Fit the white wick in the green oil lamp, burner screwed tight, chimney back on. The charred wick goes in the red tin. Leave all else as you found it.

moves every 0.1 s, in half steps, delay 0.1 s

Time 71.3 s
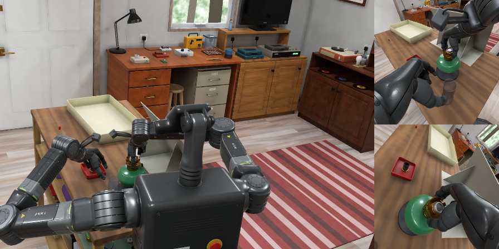C524 R467718628500600499491501600050t516516624i524580626m506581626r490540561l479539555e552663601 L444709590554584503506500400039t516490624i515417625m506457574r490460566l478461560e391706501

R503498497500594500500t499508499i499495500m500494499r500501497l500501498
R503496497501582498500t499507499m500495499l500501498
R504496495501566498500t499505500i500497500m500496500
R504498495500544500500t500502500i500499500m500498500r500500501l500500501
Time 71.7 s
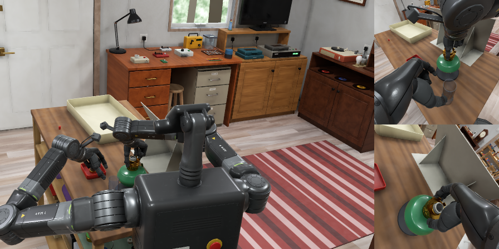C524 R467718628500600500551500586051t516514624i524580626m506582625r490541558l479540552e534664594 L444709590554584503506500400039t516490624i515417625m506457574r490460566l478461560e391706501

R504498495500528500500t500500499i500500499m499500500
R504498495500510500500t500499500i500501500m500501500r500499501
R503498497500492500500t499498500i500501500m500502500
R503498499500466500500t500497500i499502500m500502499l500499500
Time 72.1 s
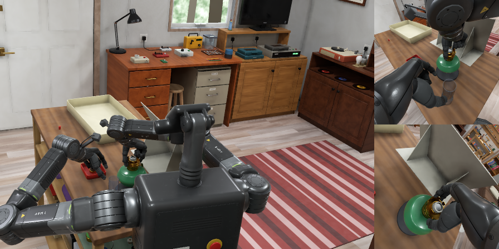C524 R467718628500600500565500576055t516513624i525583625m506583626r491540559l479540553e528665591 L444709590554584503506500400039t516490624i515417625m506457574r490460566l478461560e391706501

R503498499500442500500t500494500i499505500m500505500r500500501l500499501
R503498499500424500500t500494500i499506500m500504500r500500503l500500502e568496534
R504498500499412502500t499496500i500503500m500502500r500500504l500500502
R503498499499406502500r500500502
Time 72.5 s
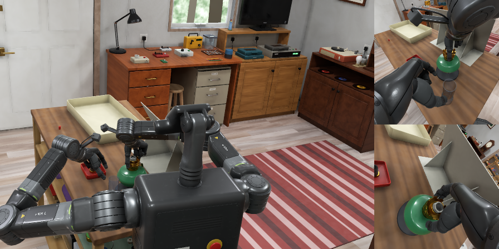C524 R467718628501600500527500596065t516507624i524588626m506588626r491540561l478540555e538664596 L444709590554584503506500400039t516490624i515417625m506457574r490460566l478461560e391706501

R503496499499406502500i500499500r500500502l500500502
R503496499500406500500i500499500r500500502
R503498499499406502500t500504500i500498500m500497500r499501504l501500504
R503498499499408502500t500506500i500496500m500495500
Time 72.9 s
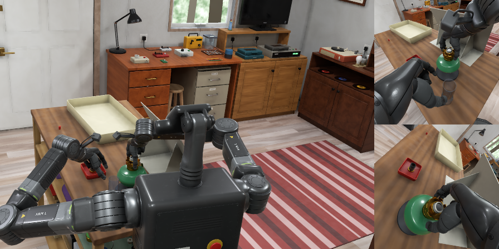C524 R467718628501600500461500592065t515507624i524587626m506587625r491540563l478540557e555664602 L444709590554584503506500400039t516490624i515417625m506457574r490460566l478461560e391706501

R503498499499412502500i500495500m500495500
R503496499501432503500t500505500i500495500m500495500
R503496499501456503500t500504500i500495500m501500500
R503498499499484502500i500499500m500499500
